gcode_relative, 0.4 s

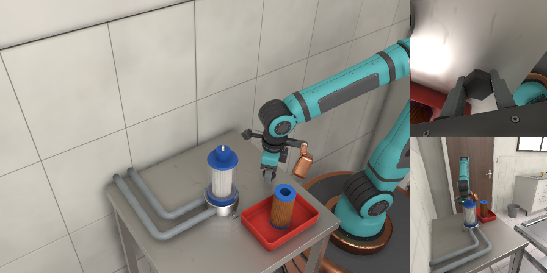R 439 -136 39, 0 0 -100, -77 -63 0, 35. Camera 1077 467 928, -42 -63 -65, -83 56 0

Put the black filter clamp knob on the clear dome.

G91 G1 X32.5 Y-4.1 Z95.6 A0.1 B0.1 C6.8 S25.4
